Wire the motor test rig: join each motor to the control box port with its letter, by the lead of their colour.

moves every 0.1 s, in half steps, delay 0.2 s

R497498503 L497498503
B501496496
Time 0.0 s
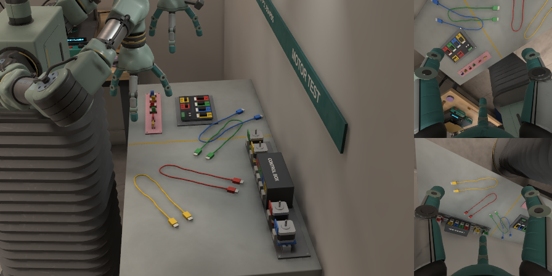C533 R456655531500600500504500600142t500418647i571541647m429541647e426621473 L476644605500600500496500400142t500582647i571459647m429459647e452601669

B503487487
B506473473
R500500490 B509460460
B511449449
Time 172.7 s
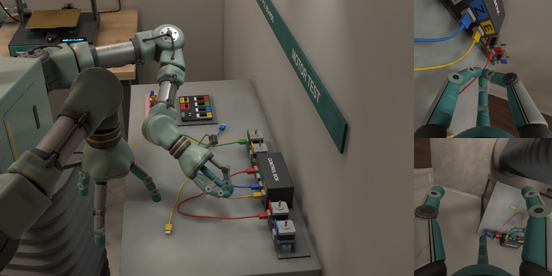C533 R455655429500600500514500599142t500418647i571541647m429541647e419621374 L512709506574554460559419501000t500505645i508495647m492495647e470644592

hold
hold
hold
L496490508501494502500
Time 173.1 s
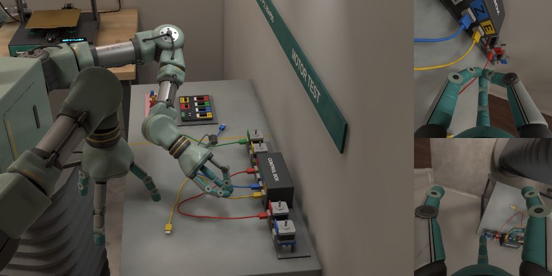C533 R455655429500600500514500599142t500418647i571541647m429541647e419621374 L511709507574554460559419501000t500505645i508495647m492495647e470644592

L493482517501486504500t500503500i499499499m501499499
L491476535502474506500t500512501i506495500m494495500
L489478550503464508500t500518501i511493500m488491500
L490482560503458508500m488493501
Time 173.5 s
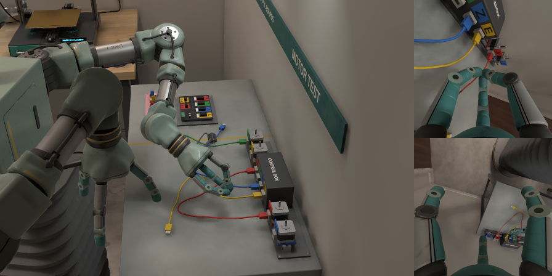C533 R455655429500600500514500599142t500418647i571541647m429541647e419621374 L511708508575555463560420503002t500507645i508495647m491495647e470643592

L491484568503454509500m493496500
L493488574503452509500t500502500
L492490578503452509500i501500500
L492494583505452509500t500499500m500501500
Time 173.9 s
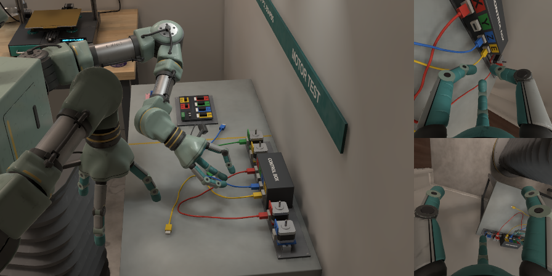C533 R455655429500600500514500599142t500418647i571541647m429541647e419621374 L510706517578558478562423514028t500523646i518489647m481488647e470641592

L492494585504452507500e498476501
L493496587504452507500i499501500e497478503
L496498588504452507500t500499500m501501500
L494500590507452508500
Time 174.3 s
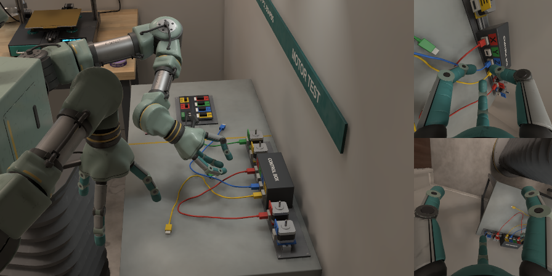C533 R455655429500600500514500599142t500418647i571541647m429541647e419621374 L509705530578563500560425529029t500522646i519488647m481488647e469638593

L496500594507452508500m501501500
L496502596507452508500
L497506598507452508500
L497506598508452506500
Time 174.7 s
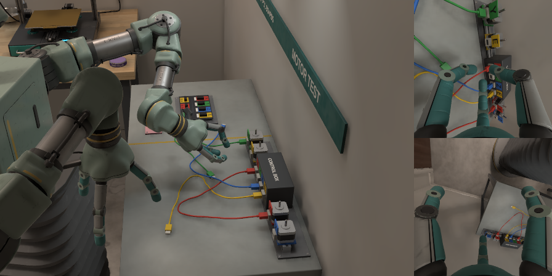C533 R455655429500600500514500599142t500418647i571541647m429541647e419621374 L508705547571566524553427543027t500521646i518489647m482489647e468635595

L496508601509452508500
L497508604509452508500e487510525
L497510606509452508500e486518528
L498514608509452508500e485524532
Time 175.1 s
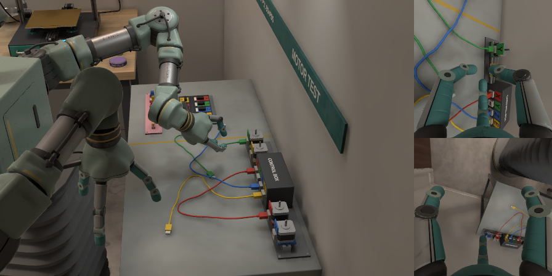C533 R455655429500600500514500599142t500418647i571541647m429541647e419621374 L508707563559567545543427553026t500521646i518489647m482489647e467633597

L499518610509452508500e487520525
L502522613511454507500e487532530
L504528613511456507500e486538528
L504530600509462508500e487540525
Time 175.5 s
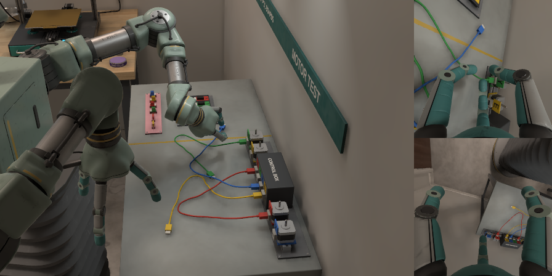C533 R455655429500600500514500599142t500418647i571541647m429541647e419621374 L508709581542567561531426559026t500521646i518489647m482489647e464635603

L502530582506470506500
L502522556
L501516534503492501500
L501510516
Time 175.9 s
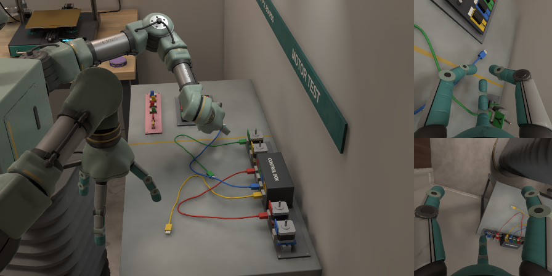C533 R455655429500600500514500599142t500418647i571541647m429541647e419621374 L508714597526565572522424561026t500521646i518489647m482489647e462641607

hold
hold
hold
hold
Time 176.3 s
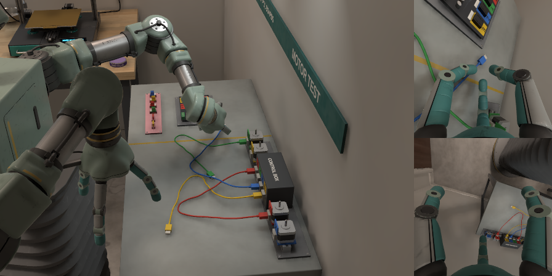C533 R455655429500600500514500599142t500418647i571541647m429541647e419621374 L509716600524564573521423561026t500521646i518489647m482489647e461643608

L503500514
L506502532
L515510558
L521518575500502500500
L522528573500504500500
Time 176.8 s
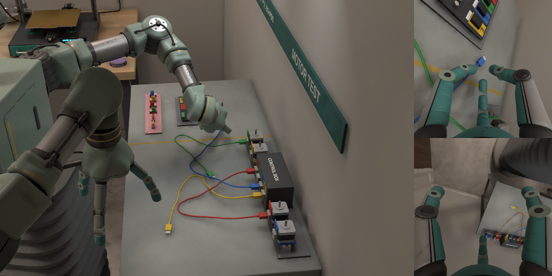C533 R455655429500600500514500599142t500418647i571541647m429541647e419621374 L509717603524564573521423561026t500521646i518489647m482489647e460643609

L517534558
L509532535
L503528516
L499516504
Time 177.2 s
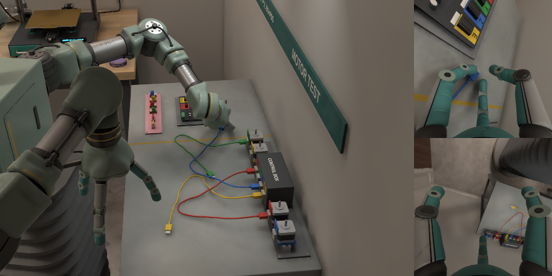C533 R455655430500600500514500599142t500418647i571541647m429541647e419621374 L513722613525565572522424561026t500521646i518489647m482489647e456647615

hold
L496502493
L494500487
L492500482i500498500m500498500
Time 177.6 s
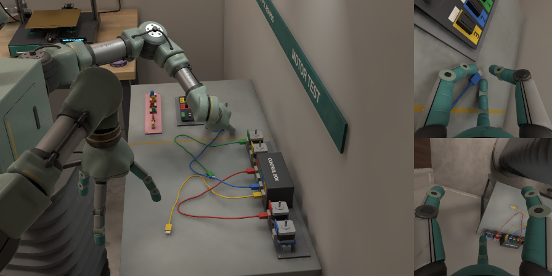C533 R455655429500600500514500599142t500418647i571541647m429541647e419621374 L513724615525564572522423561025t500521646i518491646m482491646e456650615

L491498480
L491498480i500497501m500496501
L491498484i501496501m499496501
L493502492m499496501
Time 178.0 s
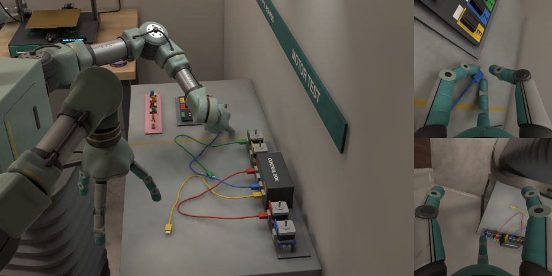C533 R455655429500600500514500599142t500418647i571541647m429541647e419621374 L513725612525564572522423561024t500521646i518491646m482492646e456650614

L495506497m499496501
L498508501i501496501
L499510503i501495501m499495501
L499510503500500500500
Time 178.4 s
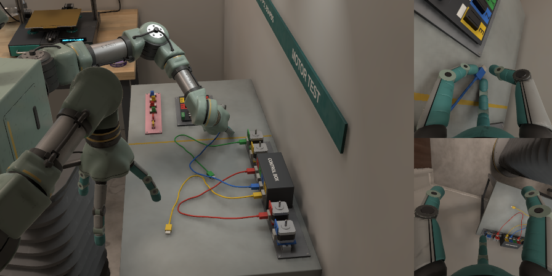C533 R454655429500600500514500599142t500418647i571541647m429541647e419621374 L512725611526564572522423560024t500521646i518492646m482492646e457650614

Li501493502m498493502
hold
Li501492502m497492503
Li501491502
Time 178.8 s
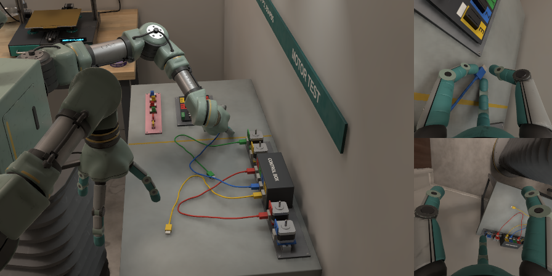C533 R454655429500600500514500599142t500418647i571541647m429541647e419621374 L512725611526564572521423560024t500521646i518492646m483492645e457650613

Lm496491503
Lt500496500i496498501m503498501
Li496499501m503500501
Lt500496501i495500501
L496506506t500496501i495499501m504500501
Lt500496500i499496500m500497501
Lt500494500
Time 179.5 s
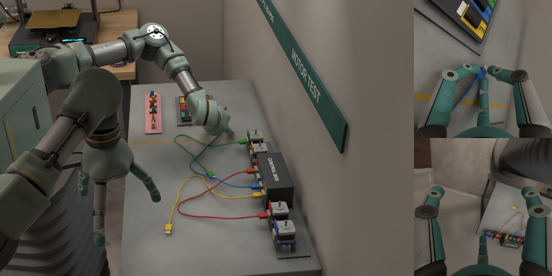C533 R455655429500600500514500599142t500418647i571541647m429541647e419621374 L513725611526564572522423560017t500518646i516495646m486495646e457650613

Lt500494500
Lt500495500
Lt500494500i500496501
Lt500494500
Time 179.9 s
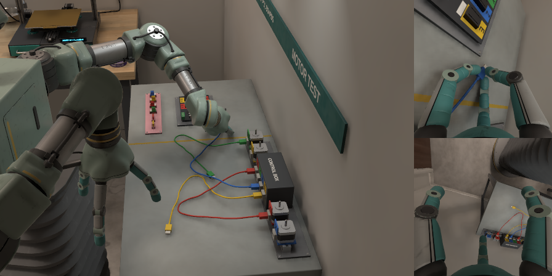C533 R455655429500600500514500599142t500418647i571541647m429541647e419621374 L513725611526564572522423560012t500512647i515495646m486495646e457650613

Lt500498498i497498499m504499499
Lt500496497i493501498m508501497
Lt500493495i489503495m512504494
Lt500494496m512503495
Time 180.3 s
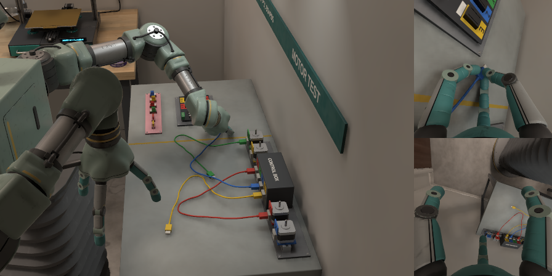C533 R455655429500600500514500599142t500418647i571541647m429541647e419621374 L513725611526564572522423560009t500507648i515495646m486495646e457650613

hold
hold
L492490501t500492496i485504493m516505492
L488474496t500491495i483505491m517506490
L482450483498506501500m518506490
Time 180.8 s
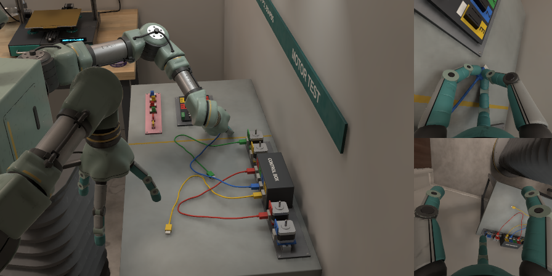C533 R455655429500600500514500599142t500418647i571541647m429541647e419621374 L513726611526564572522423560006t500505645i514496645m487496645e457651613

L478428465496512501500t500493496i482506490
L472418435495520504500t500494497
L470416411495526504500
L471424387493530504500m518506490
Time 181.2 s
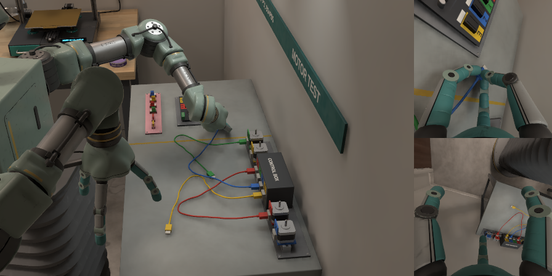C533 R455655430500600500514500599142t500418647i571541647m429541647e419621374 L511722610527565572523424560005t500503644i514495645m487496645e456647615

L475436375495534504500
L479448366495534504500
L482458363495534504500t500495497m519506490
L485466360495534504500i481506490
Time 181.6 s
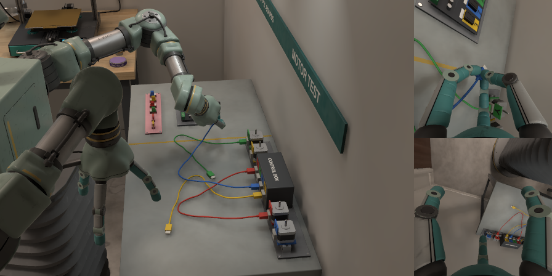C533 R454655429500600500514500599142t500418647i571541647m429541647e419621374 L507709596535568565533426559005t500503644i514495645m487496645e457639613

L487474359495534504500m519506489
L491480358497534503500i481505490
L491484358496534501500
L495488358498534501500
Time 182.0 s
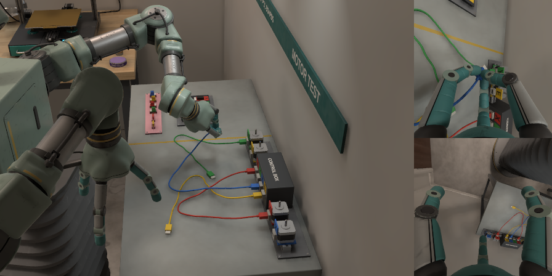C533 R455655429500600500514500599142t500418647i571541647m429541647e419621374 L505703571547570554546429553005t500503644i514496645m487496645e464633602

L497492358497534499500
L499498359497534499500t500496498i481505489
L501500358497536499500e532522401
L505504357499536498500m520505489e529530404
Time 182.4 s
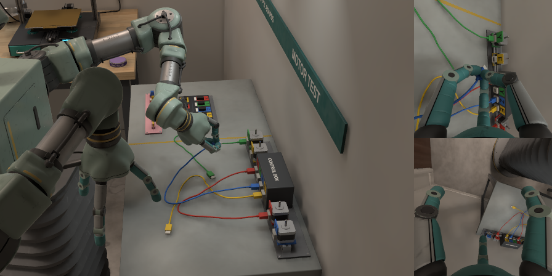C533 R455655429500600500514500599142t500418647i571541647m429541647e419621374 L504701551554571545555430545005t500503644i514495645m487496645e471630586

L508506358499536498500e524540401
L512510359501534496500i480505489e520544403
L515514362501534496500
L522516362500534494500i480504489
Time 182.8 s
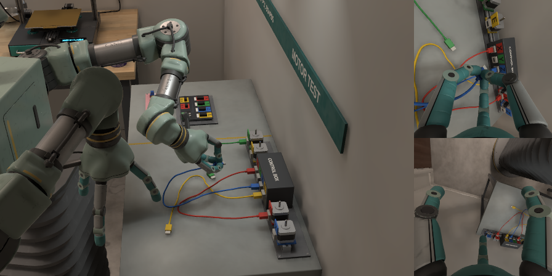C533 R455655429500600500514500599142t500418647i571541647m429541647e419621374 L506701524563571532563429532005t500503644i514495645m487496645e476633570

L527522365500534494500
L534526368500534494500t500497498
L542532374502534493500
L556538384501534491500
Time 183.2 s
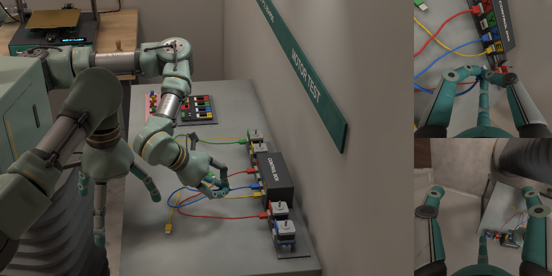C533 R455655429500600500514500599142t500418647i571541647m429541647e419621374 L509704501570569520566427520005t500503644i513495645m487496645e478640555

L567544398501534491500
L570544426501526491500t500497499
L565538455m520504489
L550526479
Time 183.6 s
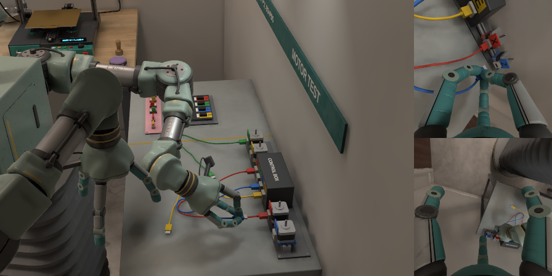C533 R455655429500600500514500599142t500418647i571541647m429541647e419621374 L518710481575566508566425507005t500504644i513495645m487496645e477651544

L534516493
L517508501
L508502504i480504489m521505488
hold
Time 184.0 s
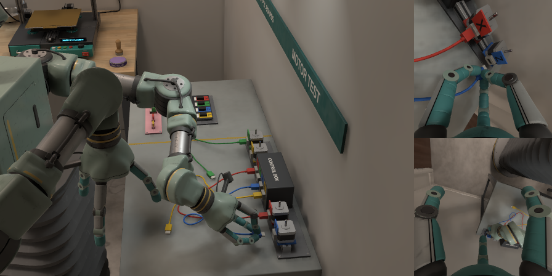C533 R455655429500600500514500599142t500418647i571541647m429541647e419621374 L527716475576564503564423502005t500504644i514495645m487495645e476657540

hold
hold
hold
Li479504489
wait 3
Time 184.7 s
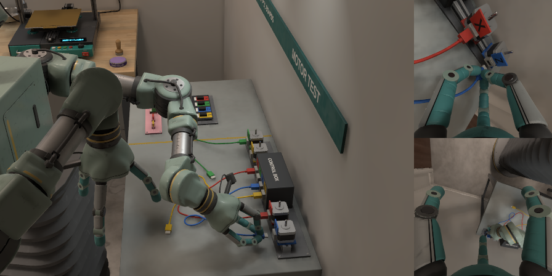C533 R455655429500600500514500599142t500418647i571541647m429541647e419621374 L528717475577564503564423502005t500504644i513495645m487495645e476658540

hold
L499496504i479504488
hold
Lt500498499
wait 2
L503496503501500489500
L509498503500500481500
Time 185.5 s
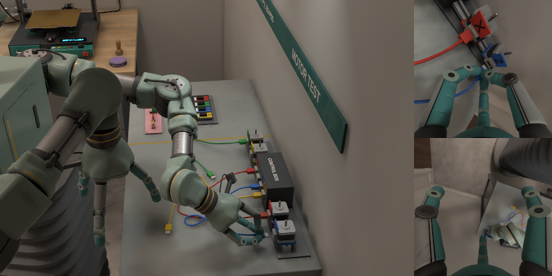C533 R455655429500600500514500599142t500418647i571541647m429541647e419621374 L528717475577564503564423502005t500504644i513495645m487495645e476658541

L513498502500500481500m522504487
L513498502
L514498504
L512498504
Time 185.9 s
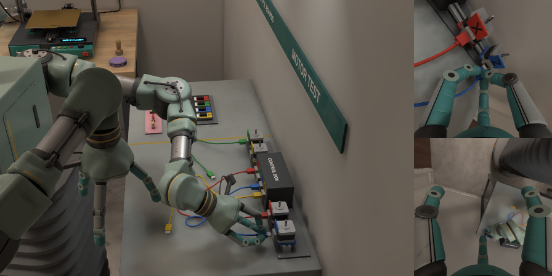C533 R455655429500600500514500599142t500418647i571541647m429541647e419621374 L530716475582558503558418502005t500504644i514495645m488495645e476659540

hold
hold
hold
hold
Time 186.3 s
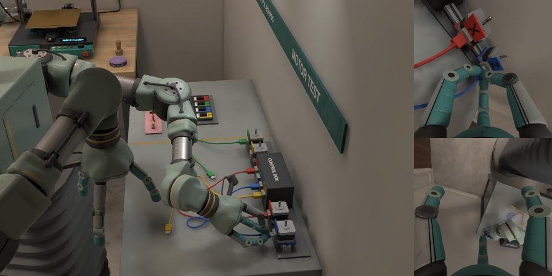C533 R454655429500600500514500599142t500418647i571541647m429541647e419621374 L532717475582557503557418502005t500503644i513495645m488495645e475660540

L506496504t500497499i477505487m523506486
L510496505i476505486m524506486
Lm524506485
L508498504
hold
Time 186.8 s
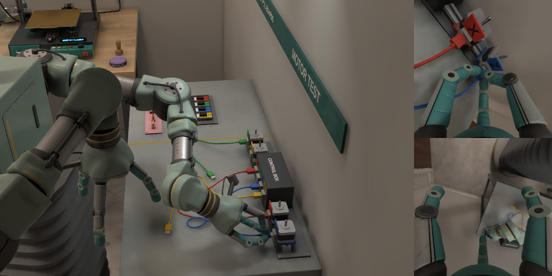C533 R455655429500600500514500599142t500418647i571541647m429541647e419621374 L532716475582557503557418502004t500503644i513495645m488495645e476660540

L508500504
hold
hold
hold
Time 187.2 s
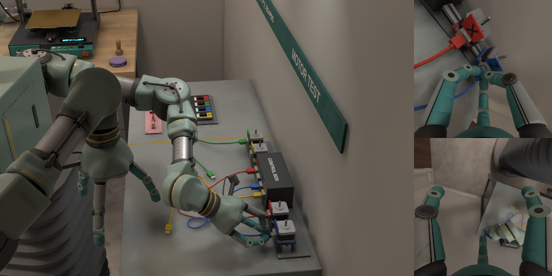C533 R454655429500600500514500599142t500418647i571541647m429541647e419621374 L532716475582557503557418502004t500503644i513494645m488495645e475660540

L506498506
L509498508m525506485
hold
hold
L509498508i476506485
